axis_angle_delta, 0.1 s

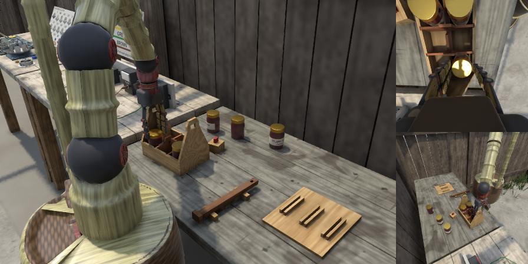R 272 493 108, 0 0 -100, -92 -40 0, 60. Camera 14 -703 767, 30 82 -49, 93 -37 -5

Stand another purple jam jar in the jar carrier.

position: 0.0 0.0 0.6
